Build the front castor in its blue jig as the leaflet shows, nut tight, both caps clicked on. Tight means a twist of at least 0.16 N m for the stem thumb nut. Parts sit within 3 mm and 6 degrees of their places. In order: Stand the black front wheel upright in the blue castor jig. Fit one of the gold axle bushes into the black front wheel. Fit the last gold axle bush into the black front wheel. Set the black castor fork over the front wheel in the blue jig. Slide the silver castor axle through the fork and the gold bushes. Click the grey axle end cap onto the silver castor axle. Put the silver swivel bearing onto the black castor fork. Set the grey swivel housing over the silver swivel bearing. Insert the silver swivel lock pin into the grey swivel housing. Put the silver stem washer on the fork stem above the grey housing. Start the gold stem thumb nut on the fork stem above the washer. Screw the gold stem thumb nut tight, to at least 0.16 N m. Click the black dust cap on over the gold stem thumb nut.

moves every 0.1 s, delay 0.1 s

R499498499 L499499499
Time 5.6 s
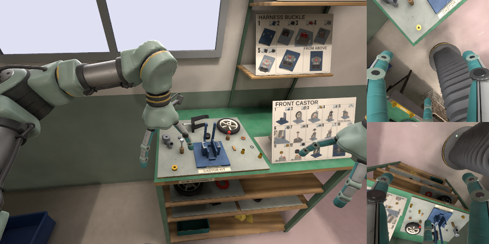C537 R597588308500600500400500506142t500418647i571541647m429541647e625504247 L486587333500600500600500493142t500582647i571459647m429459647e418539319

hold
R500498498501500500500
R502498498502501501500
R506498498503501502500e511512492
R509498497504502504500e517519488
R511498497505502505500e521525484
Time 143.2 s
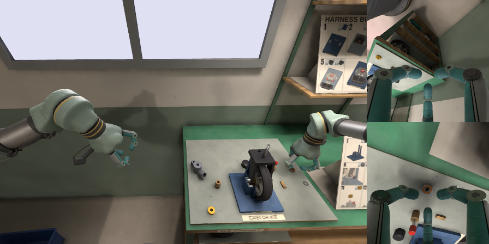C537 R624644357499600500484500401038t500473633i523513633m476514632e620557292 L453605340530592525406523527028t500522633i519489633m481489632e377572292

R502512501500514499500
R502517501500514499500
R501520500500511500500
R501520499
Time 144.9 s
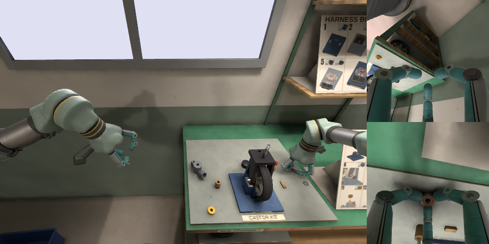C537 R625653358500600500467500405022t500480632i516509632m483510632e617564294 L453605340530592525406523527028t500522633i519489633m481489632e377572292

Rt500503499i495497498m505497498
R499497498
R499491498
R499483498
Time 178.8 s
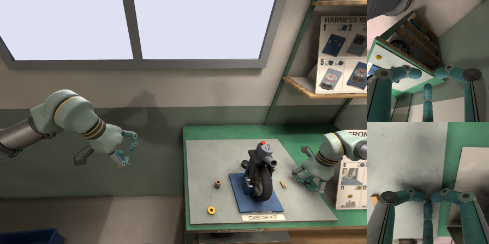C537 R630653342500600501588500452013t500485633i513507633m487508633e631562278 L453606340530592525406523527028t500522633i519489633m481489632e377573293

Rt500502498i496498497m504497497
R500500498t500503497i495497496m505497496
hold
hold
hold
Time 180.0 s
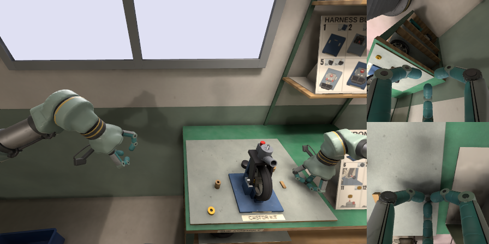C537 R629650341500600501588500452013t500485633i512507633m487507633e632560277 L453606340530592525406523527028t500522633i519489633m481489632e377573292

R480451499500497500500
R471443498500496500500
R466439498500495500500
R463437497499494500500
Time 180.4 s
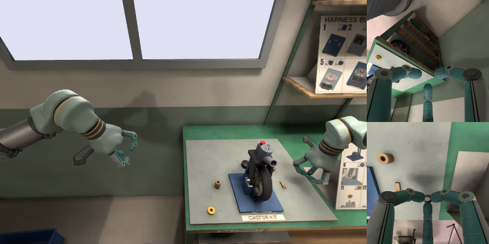C537 R622635341500600501589501455013t500485633i512507633m487507633e633552274 L453606340530592525406523527028t500522633i519489633m481489632e377573292

R461436497499494500500
R461436497499494500500
R461436497500494500500
R460436498500494500500
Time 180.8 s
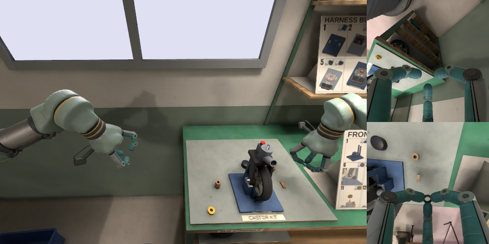C537 R611616341500600501592500461013t500485633i512507633m487507633e632542274 L453606340530592525406523527028t500522633i519489633m481489632e377573292

R459437497500494500500e484464509
R455440497499494500500
R451445497499494500500
R444455497499494500500
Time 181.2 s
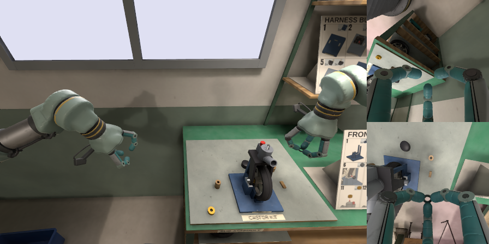C537 R598597341500600501594500467013t500485633i512507633m487507633e627532276 L453606340530592525406523527028t500522633i519489633m481489632e377573293

R438466496500493500500
R435479496500493500500
R437491495500494500500
R451503496
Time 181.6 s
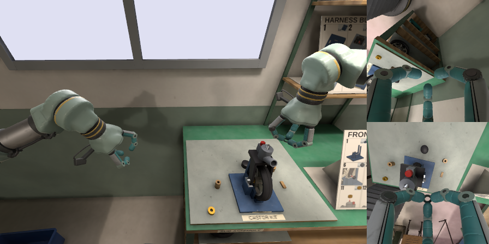C537 R579589340501600501596500474013t500485633i512507633m487507633e620525282 L453606340530592525406523527028t500522633i519489633m481489632e377573293

R468512496
R484512497500499501500
R494508497500499501500
hold
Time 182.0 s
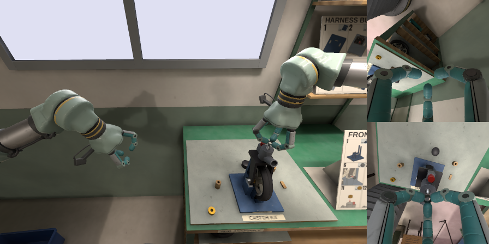C537 R571592339500600500597500475013t500485633i512507633m487507633e617526286 L453606340530592525406523527028t500522633i519489633m481489632e377573292

hold
hold
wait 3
R501499499
hold
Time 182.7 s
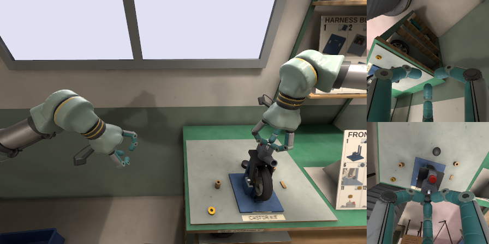C537 R571593339500600500597500476013t500485633i512507633m487507633e617527286 L453606340530592525406523527028t500522633i519489633m481489632e377573292

R501499499
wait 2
R502500500499500499500
R502502501
R502503501
R501503500499500499500
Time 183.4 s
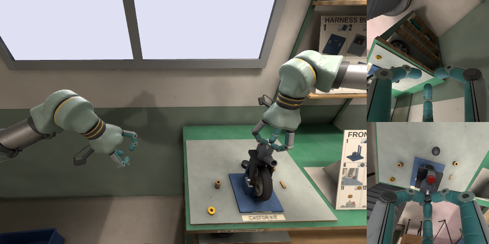C537 R571594340501600499597499476013t500485633i512507633m487507633e617527287 L453606340530592525406523527028t500522633i519489633m481489632e377573292

R501503500
R500503499
R500504499
R500506498
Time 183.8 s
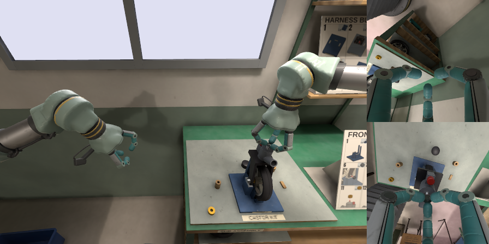C537 R572595340501600499597498476013t500485633i512507633m487507633e616527287 L453606340530592525406523527028t500522633i519489633m481489632e377573292

R501509499
R501509499
hold
hold
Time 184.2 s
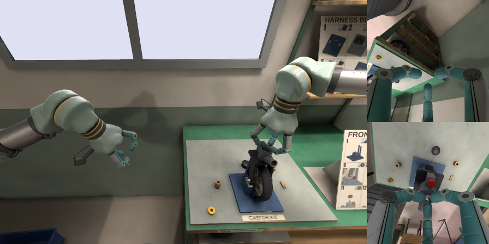C537 R572598340501600498597498476013t500485633i512507633m487507633e617529288 L453606340530592525406523527028t500522633i519489633m481489632e377573292

hold
Rt500503499i496496497m505499497
hold
hold
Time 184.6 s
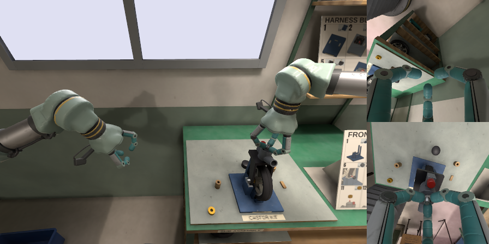C537 R572598340501600498597498476013t500485633i512507633m488507632e617529288 L453606340530592525406523527028t500522633i519489633m481489632e377573292

Rt500501499i498498499m502499499
Rt500500499i500501500m500499500
Rt500499499i501501500m498500500
Rt500497500i503502500m497501500
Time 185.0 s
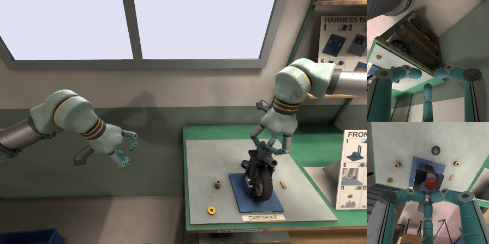C537 R572598340501600498597498476013t500484633i512507633m487507633e617529288 L453606340530592525406523527028t500522633i519489633m481489632e377573292

R500499498t500496500i504502500m496502500
Rt500492500i508504500m493504500
Rt500491500i509505500m491505500
hold
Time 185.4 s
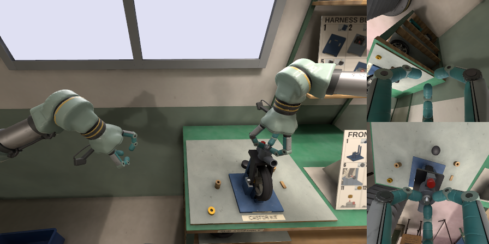C537 R572598340501600498597498476029t500476633i519511633m481511632e617529288 L453606340530592525406523527028t500522633i519489633m481489632e377573292

hold
R500499499
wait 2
R500496499
R501490499
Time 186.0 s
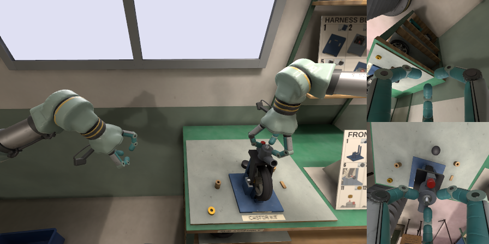C537 R572598340501600498597498476038t500473633i523513633m477513633e617529288 L453606340530592525406523527028t500522633i519489633m481489632e377573292

R503483496500499500500
R506475490500497500500
R502474478500493500500
R490478464500488500500
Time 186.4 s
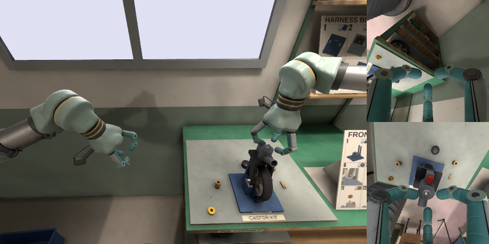C537 R573592338501600499598498478038t500473633i523513633m477513633e618526285 L453606340530592525406523527028t500522633i519489633m481489632e377573292

R473489457500484500500
R458502458500481500500
R450518464500480501500
R448533471500480501500
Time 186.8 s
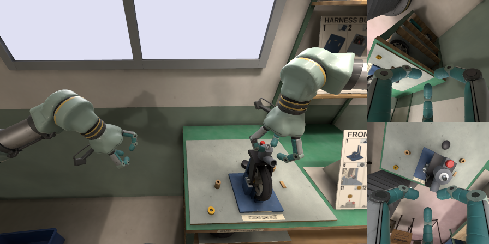C537 R562591326502600499600498496038t500473633i523513633m476513633e617524285 L453606340530592525406523527028t500522633i519489633m481489632e377573293

R451545478500480501500e477517532
R456554482500481501500
R460558485500482501500
R463561487500482501500
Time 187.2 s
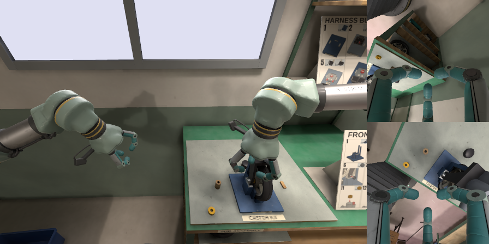C537 R548607320502600499599498517038t500473633i523513633m476513633e610530294 L453606340530592525406523527028t500522633i519489633m481489632e378573292

R464562488500482501500
R464563488500482501500
R465563489500482501500
R466562489501482501500
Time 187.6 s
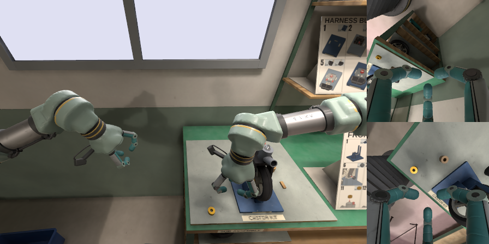C537 R537626317502600499594499535038t500473633i523513633m476513633e601542305 L453606340530592525406523527028t500522633i519489633m481489632e377573292

R469556490501484502500
R473548490501486502500
R480535492500490501500
hold
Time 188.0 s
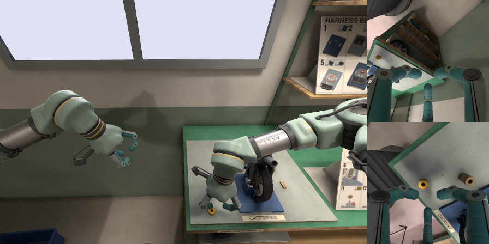C537 R528642315500600500587500549038t500473633i523513633m476513633e592553311 L453606340530592525406523527028t500522633i519489633m481489632e378573292

R495509497
hold
hold
hold
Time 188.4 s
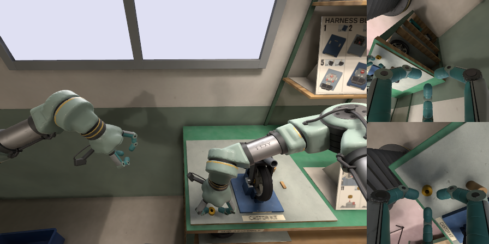C537 R527645314500600500586500551038t500473633i523513633m476513633e590555312 L453606340530592525406523527028t500522633i519489633m481489632e378573292

hold
R501509499
R501519498501499501500
R501524498
R501523498
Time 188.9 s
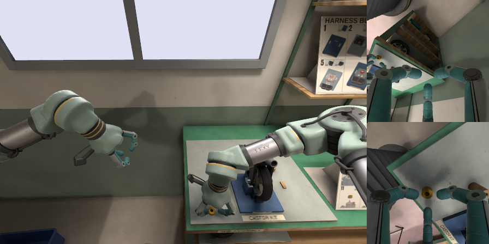C537 R527649314500600500586500552038t500473633i523513633m476513633e590558312 L453606340530592525406523527028t500522633i519489633m481489632e378573292

R501515498
R501508498500500500500
hold
hold
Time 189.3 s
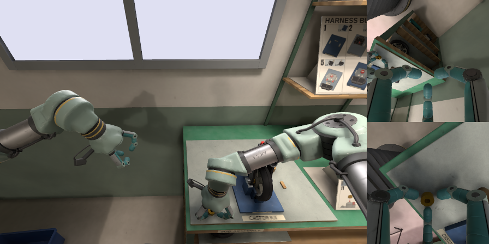C537 R527653314500600500585500552038t500473633i523513633m476513633e589561312 L453606340530592525406523527028t500522633i519489633m481489632e378573292

hold
Rt500505500i496498500m504498500
Rt500512500i490494500m510494500
Rt500503499i497499499m503499499
Rt500501500i498499500m502499500
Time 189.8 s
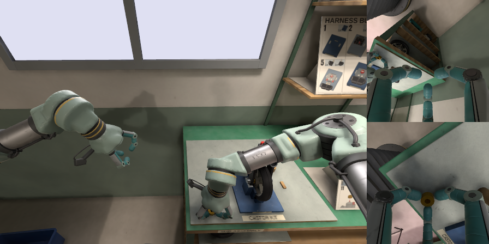C537 R527653314500600500585500552024t500480633i518510633m482510633e589561312 L453606340530592525406523527028t500522633i519489633m481489632e378573292

Rt500498499i498499499m501499499
Rt500503498i493496497m506496497
Rt500506496i490494494m510494494
Rt500507496i489494493m511494493
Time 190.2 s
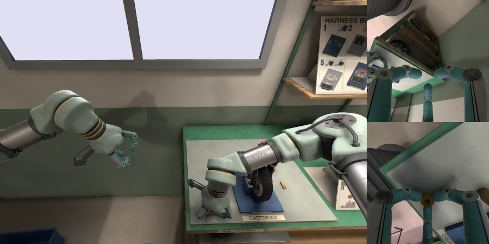C537 R527653314500600500585500552021t500480631i515508631m484508631e589561312 L453606340530592525406523527028t500522633i519489633m481489632e378573292

Rt500506497i491495494m510495495
hold
R501498499
R501492499
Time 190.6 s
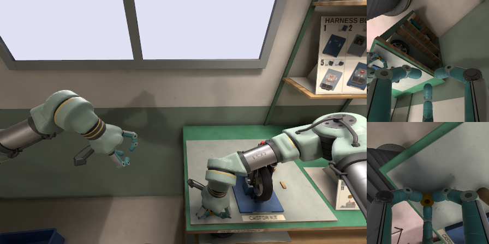C537 R527653314500600500585500552020t500480631i516508631m485508631e589561312 L453606340530592525406523527028t500522633i519489633m481489632e378573292

R501484499
R500470499
R501457499
R501442499500499500500
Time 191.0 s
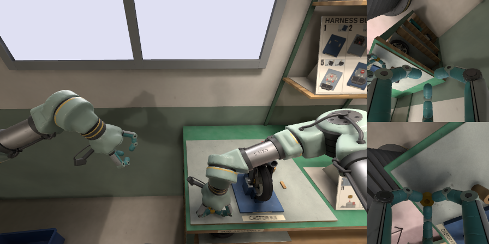C537 R527646314500600500585500552020t500480631i516508631m485508631e590556312 L453606340530592525406523527028t500522633i519489633m481489632e378573292

R502432498
R503426500500497500500
R507424501500495500500
R516427507500491500500
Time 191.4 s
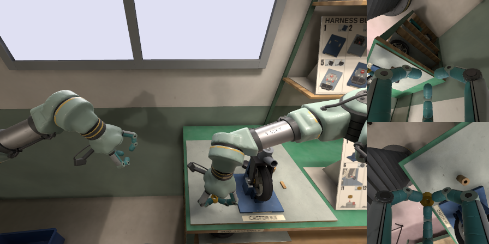C537 R528625315500600501584500554020t500480631i516508631m485508631e593541309 L453606340530592525406523527028t500522633i519489633m481489632e378573292

R527432513500486500500
R539440520500481500500i490497495m508495494
R548449526500477500500
R555458530499474500500
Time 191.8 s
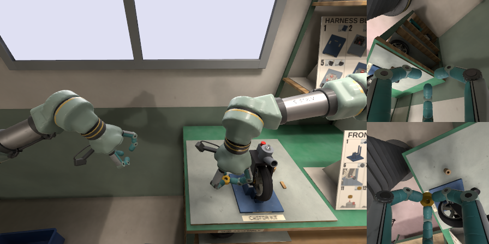C537 R537606320500600501574500568020t500480631i515508631m485508631e602528299 L453606340530592525406523527028t500522633i519489633m481489632e378573292

R559464533499473500500
R562468534500471500500
R562469535500471500500
R561471534500471499500
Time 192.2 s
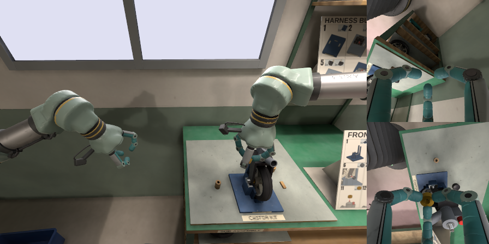C537 R555596331499600500551500586020t500480631i515508632m484508631e612524290 L453606340530592525406523527028t500522633i519489633m481489632e377573292

R556474531500472499500
R543486523501477499500
R528499515501483499500
R515504507
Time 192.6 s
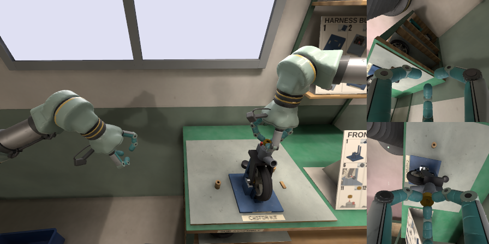C537 R570591339500600500528500596020t500480631i515508632m484508631e615523285 L453606340530592525406523527028t500522633i519489633m481489632e377573292

hold
R502501500
R500500499500499500500
hold
hold
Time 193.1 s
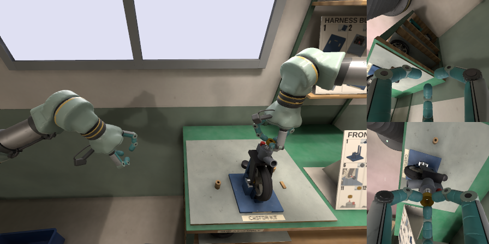C537 R571592340500600500523500597020t500480631i515508632m484508631e616523285 L453606340530592525406523527028t500522633i519489633m481489632e377573292

hold
R499501499501500500500t500507497i490495494m510494493
R499503499503500500500t500507496i489495493m511493492
R499506499
R499507499
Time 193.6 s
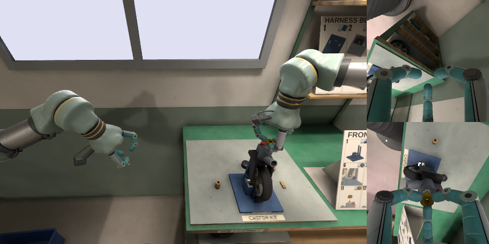C537 R571593340500600502523498597020t500480631i515508632m484508631e616524285 L453606340530592525406523527028t500522633i519489633m481489632e377573292

R500507499
R500506499
R500505499
hold
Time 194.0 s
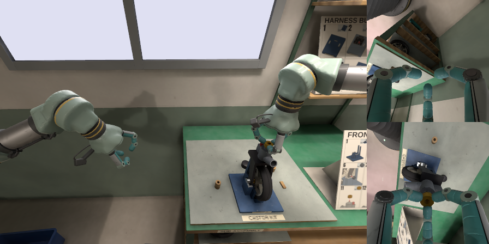C537 R571595340500600503523497597020t500480631i515508631m484508631e617525286 L453606340530592525406523527028t500522633i519489633m481489632e377573292

hold
hold
R500499498500523500500
R500499498500546501500e497499502
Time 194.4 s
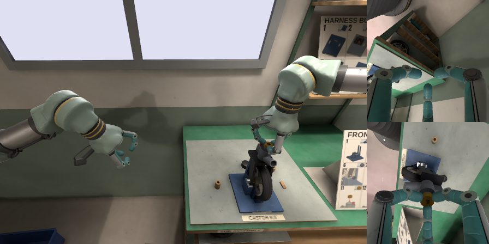C537 R571596340500600503527497596020t500481631i515508632m485508631e617525286 L453606340530592525406523527028t500522633i519489633m481489632e377573292

R500499498500566501500
R500499499500574502500
R500499499501577502500
R500499499501578502500
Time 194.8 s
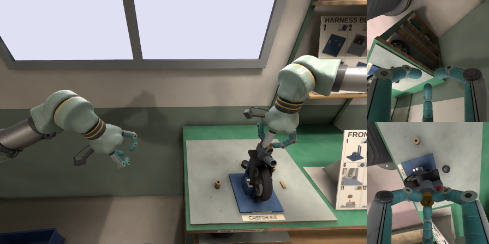C537 R571596340500600502583499555020t500481631i515508632m485508631e617525286 L453606340530592525406523527028t500522633i519489633m481489632e377573292

R500499499501579502500
R500499499500579502500
R500499499500579502500
R500499499500579502500
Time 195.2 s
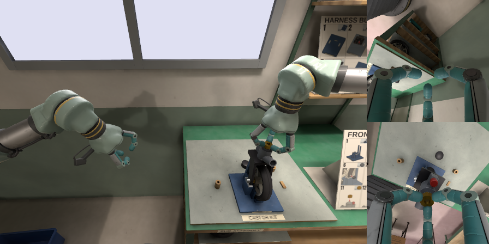C537 R571596340500600502597500476020t500481631i515508632m485508631e617527286 L453606340530592525406523527028t500522633i519489633m481489632e377573293

R500499499501579502500
R500499499501579502500
R500500499501579502500
R500500499500579502500
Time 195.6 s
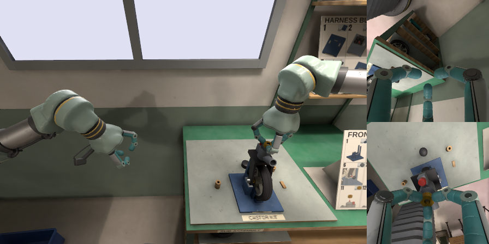C537 R571596340500600503548502412020t500481631i515508631m485509631e618530286 L453606340530592525406523527028t500522633i519489633m481489632e377573293

R500500499500579502500e499505504
R500500499500579502500
R500499499500579502500
R500499499501579502500
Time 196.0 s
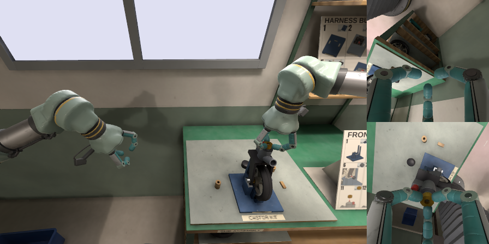C537 R571596340500600502467502406020t500481631i515508631m485509631e619531287 L453606340530592525406523527028t500522633i519489633m481489632e377573293

R500499499501579502500
R500499499501579502500
R500499499500579502500
R500499499500579502500
